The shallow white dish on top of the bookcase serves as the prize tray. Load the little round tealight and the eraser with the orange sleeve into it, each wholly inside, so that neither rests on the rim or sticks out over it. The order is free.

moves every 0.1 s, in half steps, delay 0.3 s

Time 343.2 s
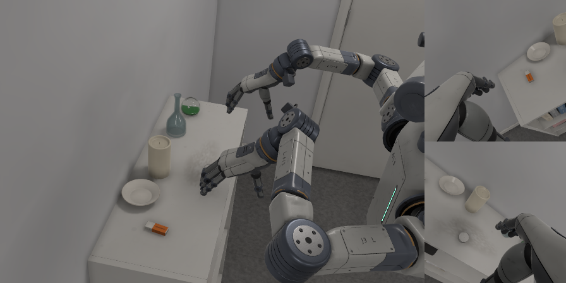C537 R542690536499600500401499517096t515488623i521606624m504606625r487607622l472604602e631658549 L527678442499600500598501482096t515512623i521394624m504394625r487393622l472396602e545642371

hold
Rm500498500
Ri498500500m500481499r500489501l500498501
Ri496500500m500456485r500458494l502476507
Ri495500500m502444462r502436467l506446496
Rm502458456r503448447l507438468
Ri498500500m502481468r502475456l504461454
Rl502488462
Rm500499493
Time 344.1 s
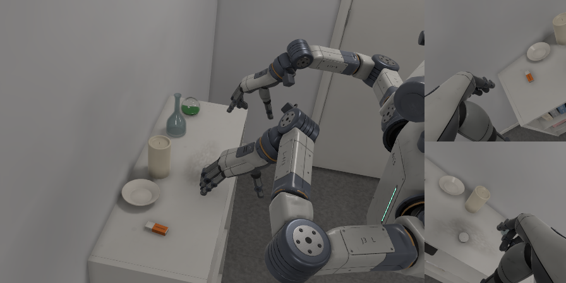C537 R542690536499600500401499517073t515488623i516605624m505548592r489543592l477551599e631658549 L527678442499600500598501482096t515512623i521394624m504394625r487393622l472396602e545642371

Rm500500495r500501495l501500494
R500500498r500500498l500500498
R498500492496500501500r500500498l500500499
R496502482490498502500r500500498
R493504471482498504500r500500498
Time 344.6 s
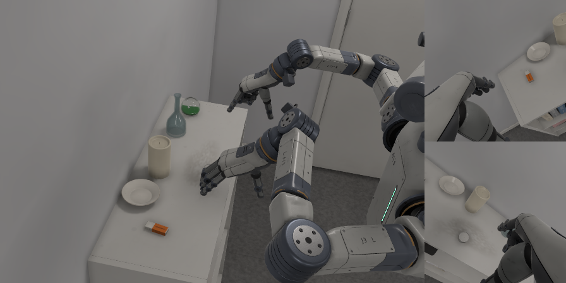C537 R542690536499600500401499517072t515488623i516605624m506544575r490540568l479539560e631658549 L527678442499600500598501482096t515512623i521394624m504394625r487393622l472396602e545642371

R489502460475498506500r500501499e500504500
R486500448468498505500r500501499e498508500
R486496438460498505500e494512499
R485490427452498507500e496514499
R484482422446500506500e496518499
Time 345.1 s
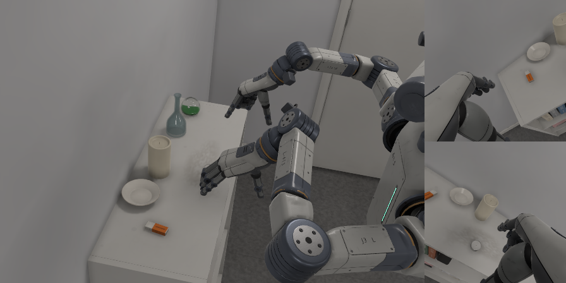C537 R540690526496598481401499516072t515488623i516605624m506544574r490540567l479539560e630659549 L527678442499600500598501482096t515512623i521394624m504394625r487393622l472396602e545642371

R484472413440502506500e489514498
R484462413433504505500e491516498
R485450417427506502500e493518497
R485438424420506498500e489522496
R482428432415508495500e487524495
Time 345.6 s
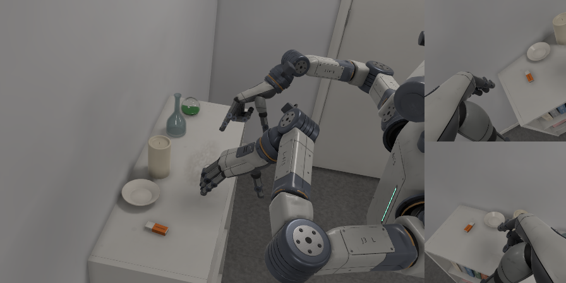C537 R536683502491575435401502516072t515488623i516605624m506544574r490540566l479539560e628663549 L527678442499600500598501482096t515512623i521394624m504394625r487393622l472396602e545642371

R479420445409512490500e491524496
R477418464404512485500e488524494
R472418484403514481500e486528493
R466424502400516474500e486526493
R461438519398514468500e484524491
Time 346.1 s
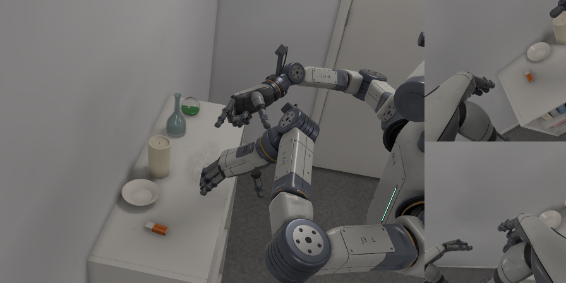C537 R531661485486505401404523515072t515488623i516605624m506544574r490540566l479539560e625670548 L527678442499600500598501482096t515512623i521394624m504394625r487393622l472396602e545642371

R455456535397514462500e484526491
R449478545398516456500e484524491
R446504549400514449500
R445532547403514444500
R449558538407512441500
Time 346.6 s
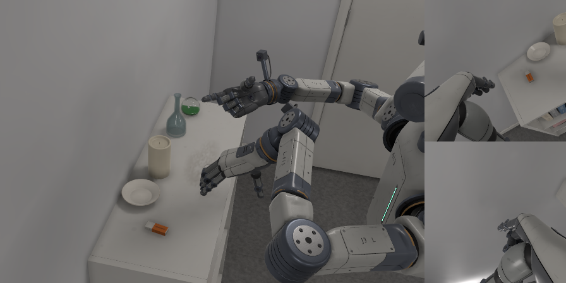C537 R519644492461432438419557488072t515488623i516605624m506544574r490540566l479539560e620676545 L527678442499600500598501482096t515512623i521394624m504394625r487393622l472396602e545642371

R453580529408512437500e480524486
R459594520411512434500e478522486
R466602512412512430500e473516488
R471602507412516428500e467510489
R480594501414520427500
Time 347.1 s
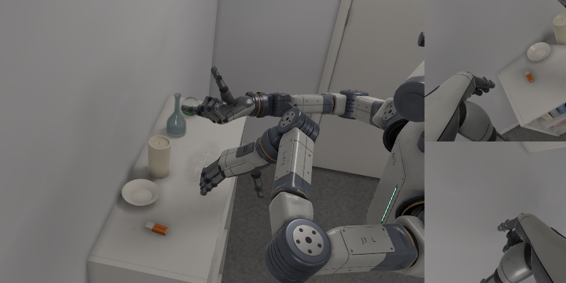C537 R503661505418444508452563439072t515488623i516605624m506544574r490540566l479539560e615683542 L527678442499600500598501482096t515512623i521394624m504394625r487393622l472396602e545642371

R488582494416524427500e456496487
R499568486420524428500e455488490
R509552477425526431500e453484490
R518536471434526435500e455484490
R523520468443524441500e459480491
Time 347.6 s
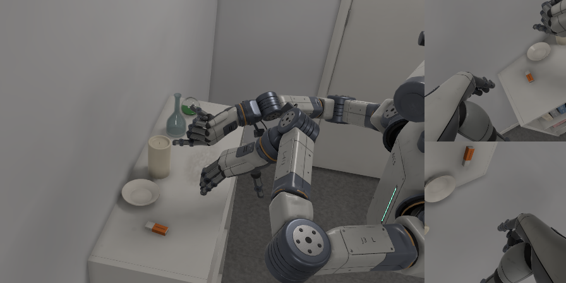C537 R499688505412527539468525409072t515488623i516605624m506544574r490540566l479539560e604683539 L527678442499600500598501482096t515512623i521394624m504394625r487393622l472396602e545642371

R526506469453524447500e463478492
R527496473462522451500e468478493
R526488478468520458500e470478493
R525484482473518463500e474476494
R521482485479516470500e478478495
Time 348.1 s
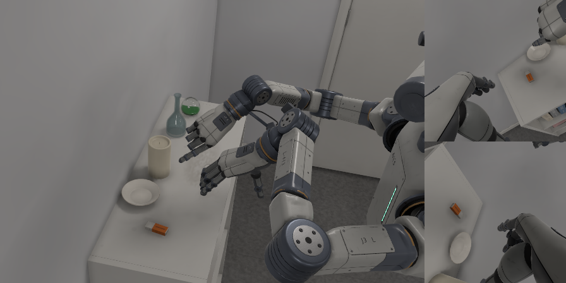C537 R506695497451583526452500412072t515488623i516605624m506544574r490540566l479539560e593678536 L527678442499600500598501482096t515512623i521394624m504394625r487393622l472396602e545642371

R518482488484514475500e483482496
R514484491489510480500e485486495
R511486493493508485500e489488496
R507492496494506491500
R503496497497502495500
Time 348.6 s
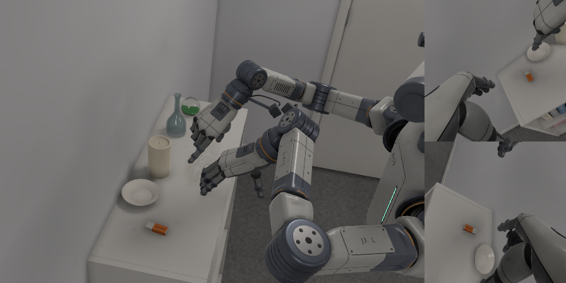C537 R513691493479597515440499420072t515488623i516605624m506544574r490540566l479539560e588673535 L527678442499600500598501482096t515512623i521394624m504394625r487393622l472396602e545642371

hold
hold
hold
R500504500 L500504500
R500516500e502514502 L500514500e500514500
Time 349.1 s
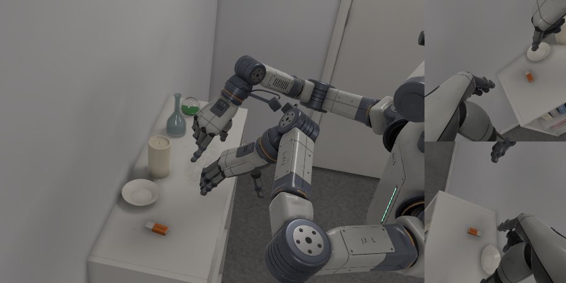C537 R514690492485598512438500421072t515488623i516605624m506544574r490540566l479539560e587672534 L527678442499600500598501482096t515512623i521394624m504394625r487393622l472396602e545642371

R500532502e502532502 L500530500e500530500
R500544502e502544502 L500546500e500544500
R500552500e502548502 L500552500e500548500
R500552498e502548500 L500552500e500548500
R500546500e502546500 L500546500e500546500
R500540500e500542500 L500540500e500542500
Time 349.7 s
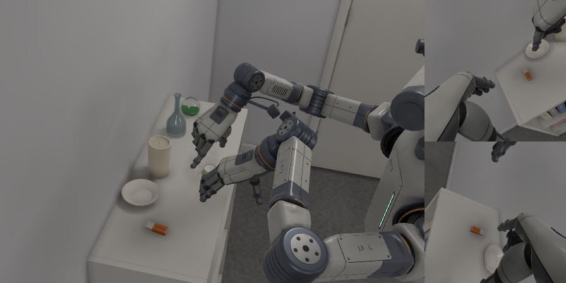C537 R514698492485598512438500421072t515488623i516605624m506544574r490540566l479539560e587680535 L527686442499600500598501482096t515512623i521394624m504394625r487393622l472396602e545651371

R500536500e498538500 L500536500e500538500
R500526500e496532499 L500526500e500532502
hold
hold
R500500500 L500500500
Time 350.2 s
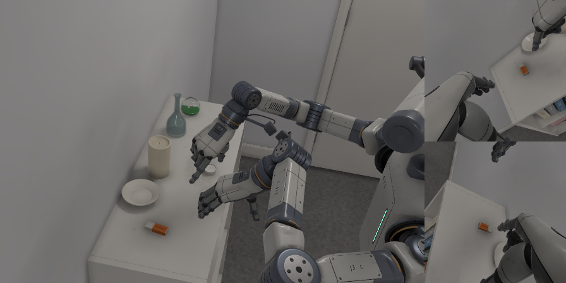C537 R514710492485598512438500421072t515488623i516605624m506544574r490540566l479539560e587691535 L527698442499600500598500482096t515512623i521394624m504394625r487393622l472396602e545662371

hold
hold
R488506491500498502500t500506502i500494502
R473512482500494502500t500512501i500489501
R456518471500488502500i500488501
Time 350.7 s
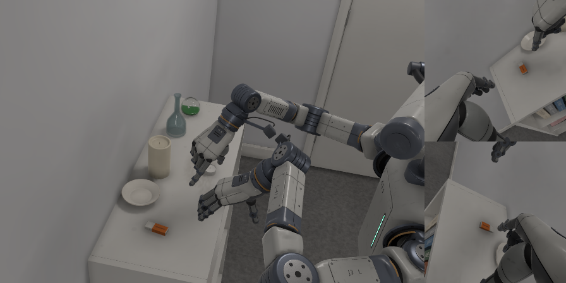C537 R514710492485598512438500421072t515488623i516605624m506544574r490540566l479539560e587691534 L527698442499600500598501482096t515512623i521394624m504394625r487393622l472396602e545662371

R446520463502486502500t500511500i500489500
R444524460503486503500t500510500i500489500
R443524458501484504500t500509500i500494500
R441526458501484504500t500509500i500491500m500500499r500500499l500500499
R442528460503486503500t500503500i500496500m501500500r500499500l501500500
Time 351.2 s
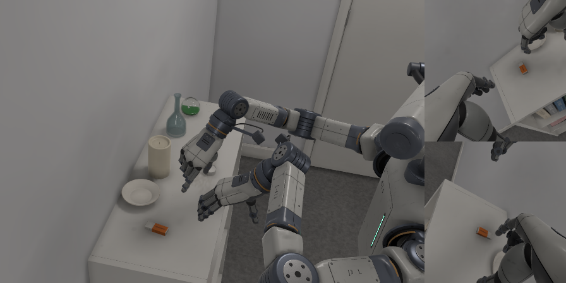C537 R504714485482598512445500416050t515502624i516591625m506544574r490540566l479539560e578692525 L527698442499600500598501482096t515512623i521394624m504394625r487393622l472396602e545662371

R444532462503486503500t500503500r500500501
R446536463501484504500t500511499i500489499m500500499r500500499l500500499
R458540471501486504500t500502500i499500500m499500500r500501500l500500501
R473540480501490504500t500507499i500493499m500500499r500500499l500500499
R488536491501492504500t500496500i500506500m500500501r500500501l500500501
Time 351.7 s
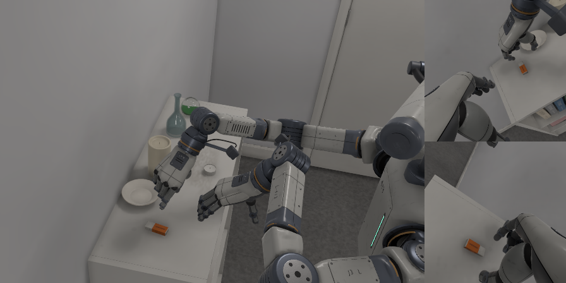C537 R488722474479597510458500409037t515511624i516581626m507544574r490540566l479539560e566691509 L527698442499600500598501482096t515512623i521394624m504394625r487393622l472396602e545662371

R496528499500494502500
R498516500
hold
R500500500500500502500
hold
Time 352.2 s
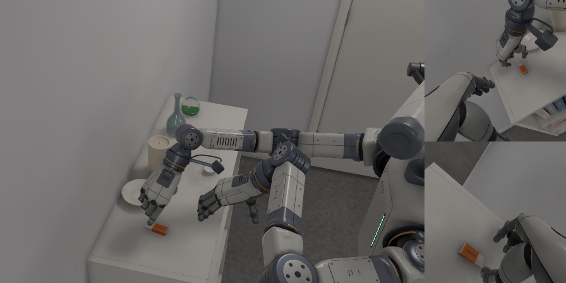C537 R483731470476597509466500406033t515514624i515581625m506544574r490540566l478539560e564691503 L527698442499600500598501482096t515512623i521394624m504394625r487393622l472396602e545662371

hold
R511514502t500505500i500495500
R519528502
R515540505500498500500i500495500
R507544505t500506500i500495500m500500499r500500499l501500499
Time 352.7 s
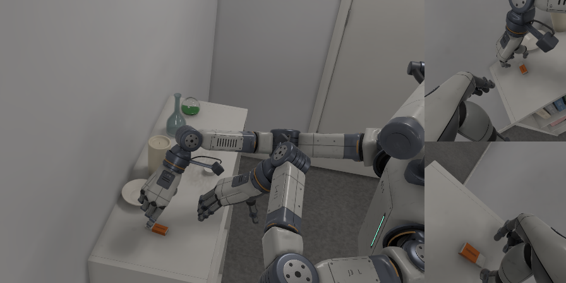C537 R483731470475596509466500406034t515513624i515581625m506544574r490540566l478539560e565693504 L527698442499600500598501482096t515512623i521394624m504394625r487393622l472396602e545662371

R498536502t500499500i499500500m500499500l501500500
R496526501t500506499i500494499m500500499l500500499
R496514501t500498500i500501500m500500501l500500501
Rl500500501
Rr500500501l501500500
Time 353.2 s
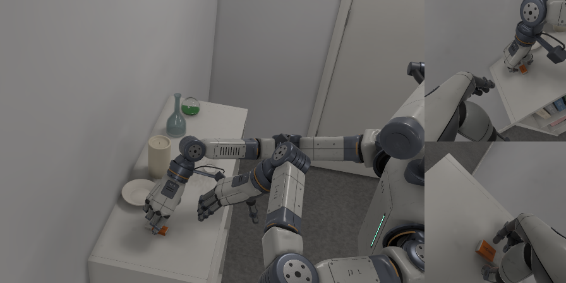C537 R486741471475596509467500406025t515519624i515575625m506543574r490540566l479539559e567698505 L527698442499600500598501482096t515512623i521394624m504394625r487393622l472396602e545662371

hold
hold
R500504500
R500508500
hold
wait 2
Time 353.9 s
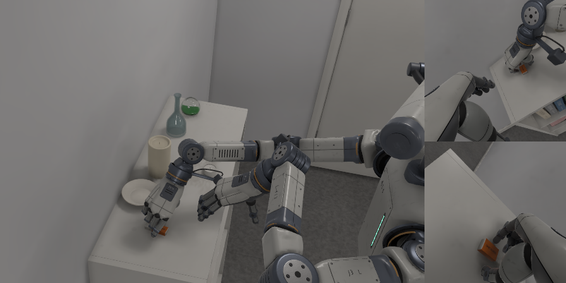C537 R485742471475596509467500406027t515518624i515575625m506543575r490540566l479539560e567698504 L527698442499600500598501482096t515512623i521394624m504394625r487393622l472396602e545662371

R500506502t500504500i500498500m500500499
R500504502t501511499i501491499m500500497r500500498l500500498
Rt501517497i501485497r500500497l500500497
R500500500t502518497i502483497m500500497
R500482500500502500500t501514497i501487497m500500497r500500497l501500497
R498462500498508502500t501508499i501492499m500500497r500500497
R494452510493518506500t500503500i500496500m500500497l501501498
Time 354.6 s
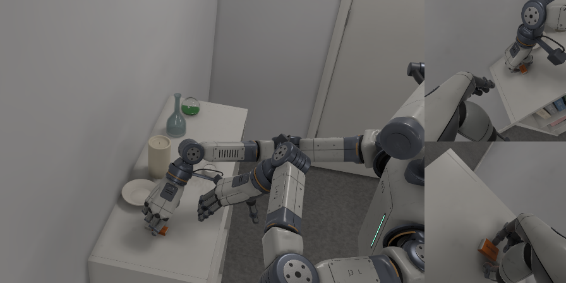C537 R485742471475596509467500406010t515529623i516565623m506543572r490540564l479539557e567698504 L527698442499600500598501482096t515512623i521394624m504394625r487393622l472396602e545662371

R489454517490528509500t500501500i500498500m500500497r500500497l500500498
R483462524490532509500m500500497l500500498
R479472532490534509500t500505499i500495499m500500497r500501497l500500498
R476480536490534510500e512498526
R472486539492534510500m500501498l500501499e511498520
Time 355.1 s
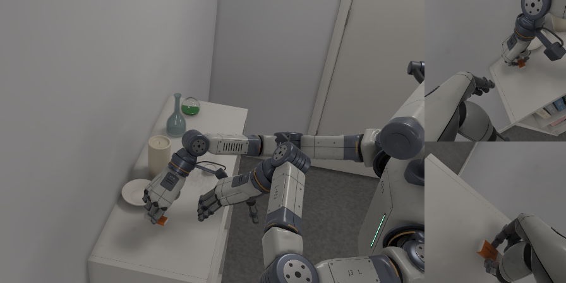C537 R484732473472596508453493412009t516530623i516564625m506544567r490540560l479539554e569698510 L527698442499600500598501482096t515512623i521394624m504394625r487393622l472396602e545662371

R471490542492532510500i501494499r499501499
R471494542490532510500t500506499l500501499
R472496541490532510500r500501499l500501499
R472496541490534510500r500501499
R471498542492534510500
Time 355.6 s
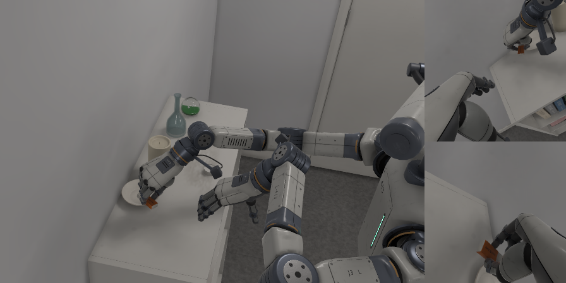C537 R476728484466594509429481432009t515530624i516563625m506544564r490541558l479540552e571698514 L527698442499600500598501482096t515512623i521394624m504394625r487393622l472396602e545662371

R472502539492532510500
R477510532492530508500t500507498i501492498r500501500
R483516524494526508500i501493498
R490510510497514505500i501492498
R497502503498504502500t500506499i500493498m500500499r500500499
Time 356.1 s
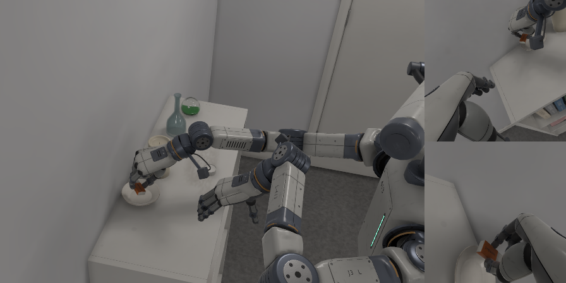C537 R468728495461591512414469459008t515531624i516564625m506544564r490542557l478541551e572700513 L527698442499600500598501482096t515512623i521394624m504394625r487393622l472396602e545662371

Ri501493498
Ri501493498
R502504500
R502518500
R502532502500502500500
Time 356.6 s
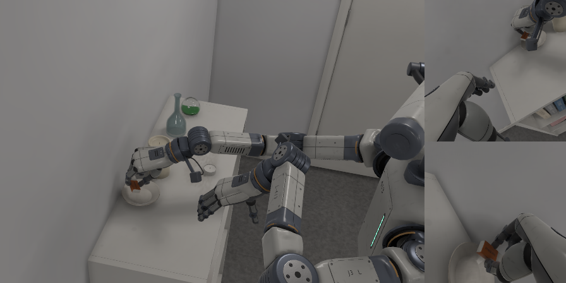C537 R466729497460591513412465468009t515530624i515563625m507544563r490542556l478541551e572701513 L527698442499600500598501482096t515512623i521394624m504394625r487393622l472396602e545662371

R502534502
R502530500
R500524500
R500520500t501505499i501495499m500500501
R500510498t500502500i500498500m500500501
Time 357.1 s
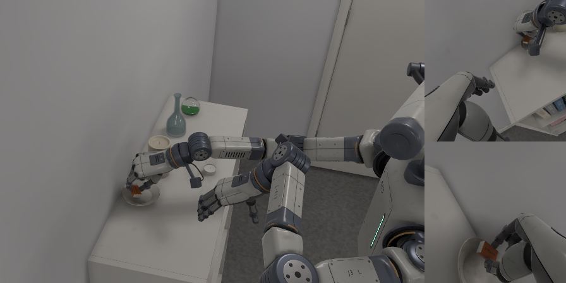C537 R467735497460591513411466469009t515530624i516563625m507544563r490542556l478541551e573704512 L527698442499600500598501482096t515512623i521394624m504394625r487393622l472396602e545662371

Rt500499500i500501500m500500499
Rt500497500i500503500m500500499
Rt500495500i500504500
hold
hold
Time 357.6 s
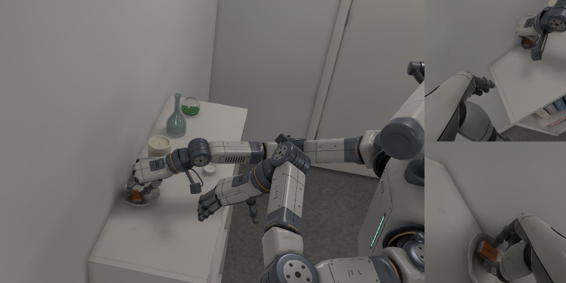C537 R467739497460591513411465469010t515529624i516565625m507544563r490542556l478541551e573704511 L527698442499600500598501482096t515512623i521394624m504394625r487393622l472396602e545662371

Rt500496500
Rt501496500
hold
hold
Rt501496501
hold
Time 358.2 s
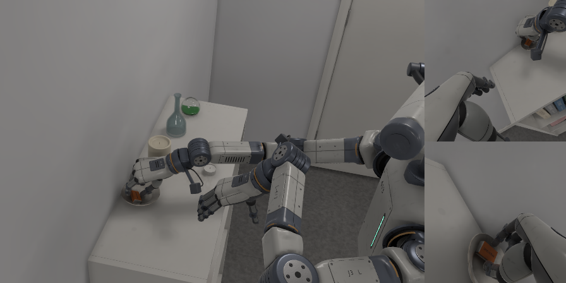C537 R467738497460591513411465469015t514526624i516568625m507544563r490542556l478541551e573704511 L527698442499600500598501482096t515512623i521394624m504394625r487393622l472396602e545662371

hold
R500484502
R502460502500502500500t501490501i500505500m500500503r500499502l500499502
R515430501496506499500t501481500i500518500m500499506r500499504l500499503
R533414501489510496500t500483500i500519500m500498507
R556416504485512495500m500499507r500499506l501499505
R579428504482514494500t500496500m500500506
R592444506482516494500r500499505l501499504e550502556
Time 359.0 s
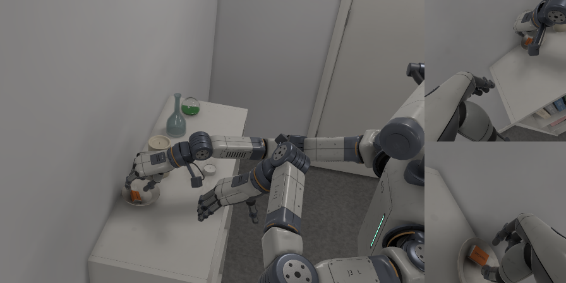C537 R469728497461591513410466472034t516512625i515578626m507544567r490541559l478540553e574702515 L527698442499600500598501482096t515512623i521394624m504394625r487393622l472396602e545662371

R598454506482516492500r500500502l500500502
R602460505482514492500r500500502l500500502
R602462505482514492500
R602464505482514492500t499501500
R603464509482514492500
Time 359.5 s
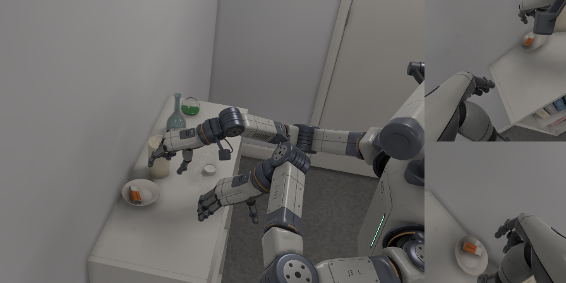C537 R492711498467594503406467490046t516505625i515588625m507543574r490540565l479539559e587703529 L527698442499600500598500482096t515512623i521394624m504394625r487393622l472396602e545662371

R604468515482514492500
R601476522482514492500
R602484532482514492500
R595492540482514494500
R579498539484512493500
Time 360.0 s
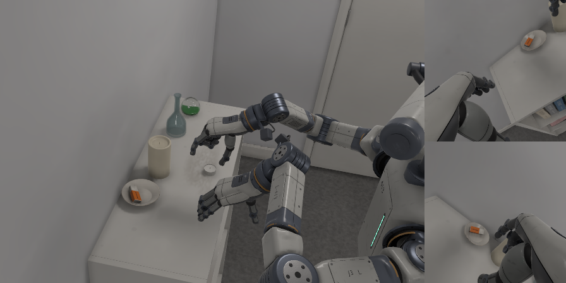C537 R520702501471595491404472508045t515505625i515588625m507543574r490540566l479539560e605700540 L527698442499600500598500482096t515512623i521394624m504394625r487393622l472396602e545662371

R555504533488508494500e578482511
R543506533491506496500e551526490
R540512538491508496500e535562475
R534530558488510494500e533574464
R519550576484514493500
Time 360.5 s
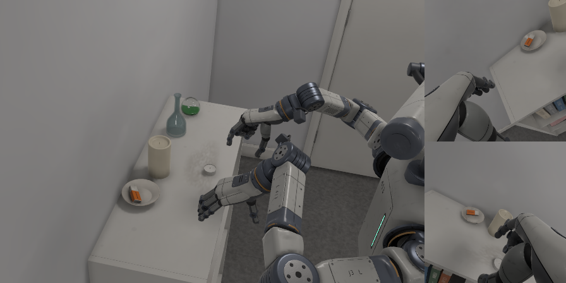C537 R541701510474595482405478522045t515505625i515588625m507543574r490540566l479539560e628696546 L527698442499600500598501482096t515512623i521394624m504394625r487393622l472396602e545662371

R487564577482516492500
R454570568484514493500
R433572558484514493500
R427568549484516493500
R428564545485516495500
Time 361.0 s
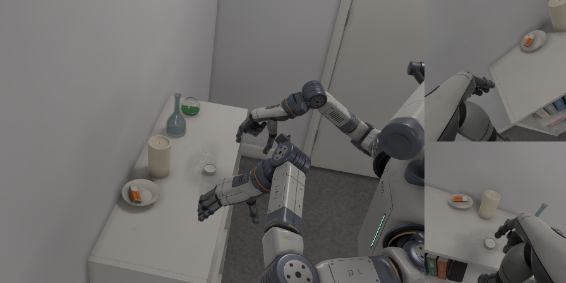C537 R544712527476593471407487535045t515505625i515588625m507543574r490540566l479539560e633710538 L527698442499600500598501482096t515512623i521394624m504394625r487393622l472396602e545662371

R435560539487514497500
R451552528489512496500
R469540517493508497500
R485522507498506500500
hold
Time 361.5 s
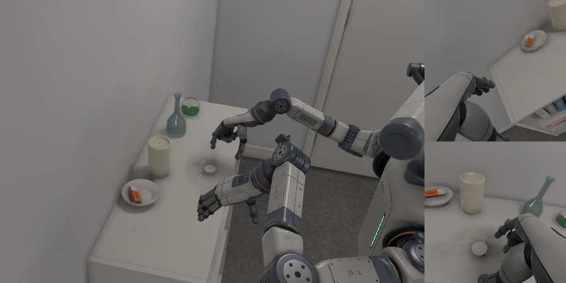C537 R526730539477589461412499548045t515505625i515588625m507543574r490540566l479539560e621711538 L527698442499600500598501482096t515512623i521394624m504394625r487393622l472396602e545662371

hold
R500500500500500500500
hold
R500500498t500503500i499496500
R495506487
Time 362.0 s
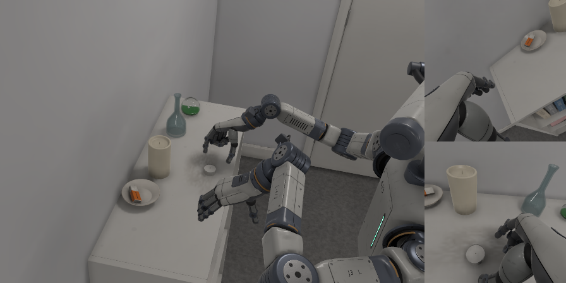C537 R523734540476588460414500551045t515505625i515588625m507543574r490540566l479539560e620713537 L527698442499600500598501482096t515512623i521394624m504394625r487393622l472396602e545662371

R490516474
R487528470t500503500
R486534473t500499500i500498500
R489530480t501505500i501492500m500500499r500500499l500500499
R493524487t501500500i500498500m500500501r499500500l501500500
Rt501508500i501493500m500500499r500500499l500500499
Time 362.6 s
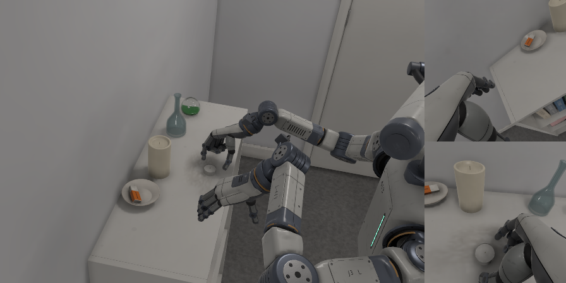C537 R521739534476588460414500551039t515509625i515583625m507543574r490540566l479539560e618716534 L527698442499600500598501482096t515512623i521394624m504394625r487393622l472396602e545662371

R500504498t500500499i500505500m500500501r500500501l500500501
Rt499499500i500504500
hold
Rt500506500i500493500
Rt500512500i500488500
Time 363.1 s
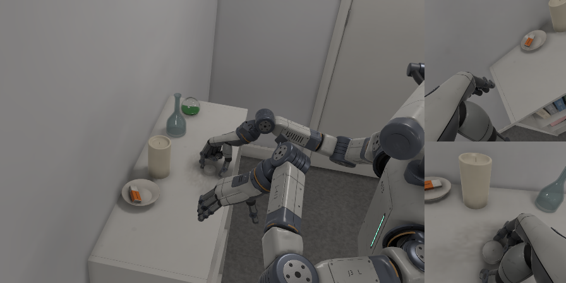C537 R520742533476588460414500551035t515512624i515581625m507543574r490540566l479539560e618717533 L527698442499600500598501482096t515512623i521394624m504394625r487393622l472396602e545662371

Ri500488500
Rt500510500i500494500
Rt500503500i500495500
Rt500501499i500496499r500500499l500500499
Rt500504498i501491498m500500498r500500497l500500498
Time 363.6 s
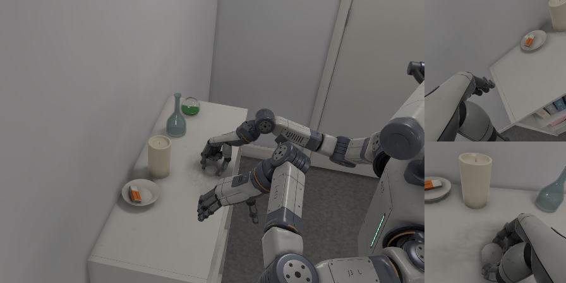C537 R520742532476588460414500551021t515521625i515572626m507543574r490540566l479539560e618717533 L527698442499600500598501482096t515512623i521394624m504394625r487393622l472396602e545662371

Rt501510498i502488497m500500497l501500497
R500496500t501511498m500500497r500500497
R500476500500502500500t501512498m500500497r500500497l501501497
R499452496500506500500m500500497r500500497
R499428478500512500500m500500497r500500497l501500498
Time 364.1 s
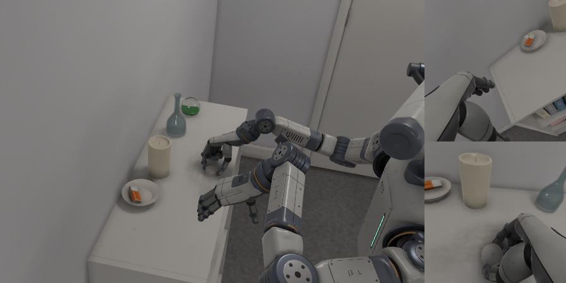C537 R520742533476588460414500551020t515521624i516569625m507543572r490540564l479539557e618717533 L527698442499600500598501482096t515512623i521394624m504394625r487393622l472396602e545662371

R498414457500520500500i501489498m500500497r500500497l500500498
R499410441500524500500
R496416429500524500500m500500497r500501497l500500498
R490426420500524500500
R479438419498524498500m500500497l500501498
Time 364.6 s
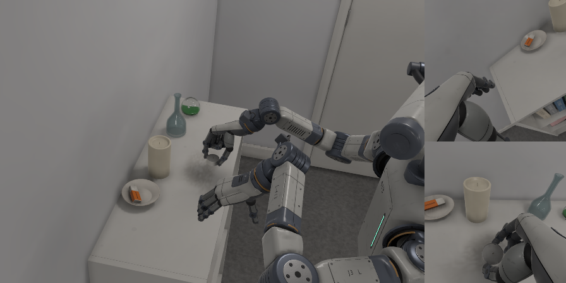C537 R520723525471588464422500562020t515521624i516569625m507543567r490540559l479540554e613714534 L527698442499600500598501482096t515512623i521394624m504394625r487393622l472396602e545662371

R452460425498524498500
R428486436500524500500m500501498r499501499
R413516458500524500500
R406538476500524500500
R407550488500524500500t502512498m500501499r500501499l500501499
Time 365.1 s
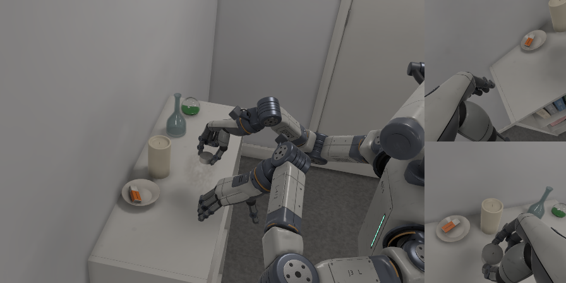C537 R510709505463588471438500579020t515521624i516569625m507544564r490541557l478541552e589711524 L527698442499600500598501482096t515512623i521394624m504394625r487393622l472396602e545662371

R408554492500524502500
R413556495500522502500
R421556496500520500500
R444548498500516500500
R469538499500512502500
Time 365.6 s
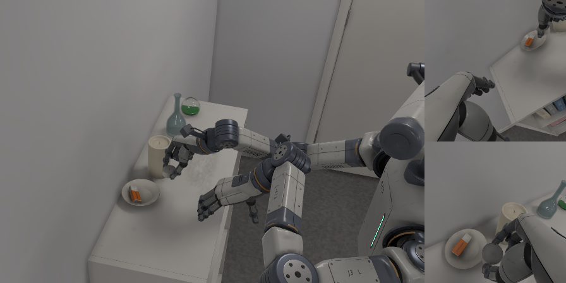C537 R484721501458588480457500590020t516522624i516569625m507545562r490543556l478542551e574709508 L527698442499600500598501482096t515512623i521394624m504394625r487393622l472396602e545662371

R488524501500506502500
hold
hold
hold
R500500502500502500500
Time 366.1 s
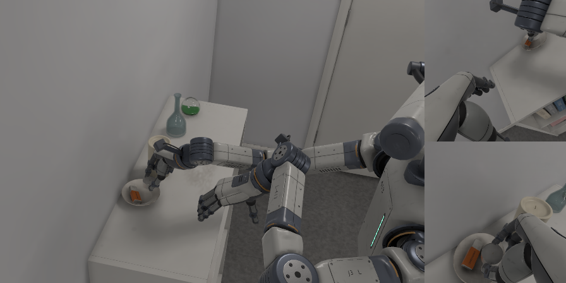C537 R476729501456588484466500594020t516522624i516569625m507545562r490543556l478542551e570706501 L527698442499600500598501482096t515512623i521394624m504394625r487393622l472396602e545662371

hold
R494508501
R488524501
R488534501
R492534500
R496528501
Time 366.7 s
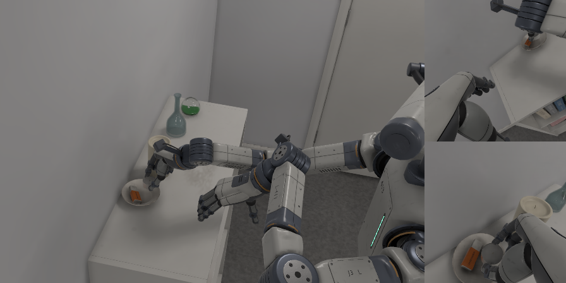C537 R475731501456588484467500594020t516522624i516569625m507545562r490543556l478542551e569706500 L527698442499600500598501482096t515512623i521394624m504394625r487393622l472396602e545662371

R500522500
R502516500t500506499i500494499
Rt501500500i500499500
Rt500498500i500502500
Rt500496500i501504500
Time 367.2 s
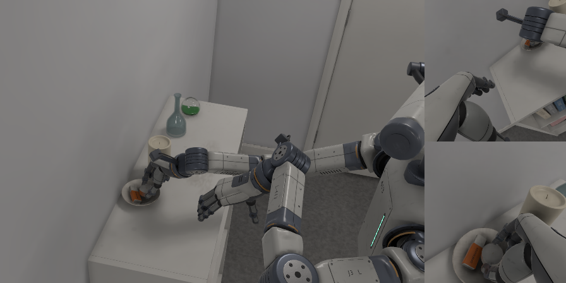C537 R473738501456588484466500594020t516522624i516569625m507545562r490543556l478542551e570708499 L527698442499600500598501482096t515512623i521394624m504394625r487393622l472396602e545662371

Rt500496500i501505500
Ri500505500m500500501
Rt500499500m500499505r500497503l500499501
Rt499500500m500499506r500498506l501498505
Rm500500506r500499505l500498504
